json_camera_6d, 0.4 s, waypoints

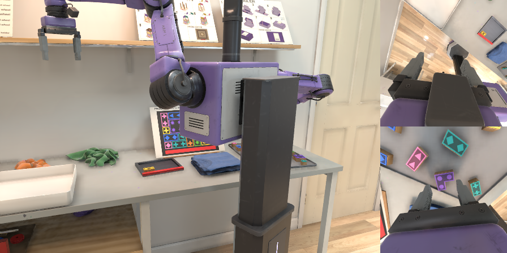R 343 120 1484, -1 97 23, 78 15 -61, 60. L -429 -235 919, 0 97 23, 72 -16 67, 94. Base. Camera 526, 0 -97 -23
{"right": {"position": [0.343, 0.120, 1.484], "rotation": [0.631, -0.173, 0.756, 0.776, 0.150, -0.613], "gripper": 0.060}, "left": {"position": [-0.429, -0.235, 0.919], "rotation": [-0.691, -0.170, 0.703, 0.723, -0.159, 0.672], "gripper": 0.094}, "base": [0.000, 0.000, 0.000]}

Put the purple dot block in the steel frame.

{"right": {"position": [0.351, 0.156, 1.494], "rotation": [0.646, -0.171, 0.744, 0.763, 0.155, -0.628], "gripper": 0.060}, "left": {"position": [-0.429, -0.235, 0.919], "rotation": [-0.690, -0.170, 0.703, 0.723, -0.158, 0.672], "gripper": 0.094}, "base": [0.000, 0.000, 0.000]}
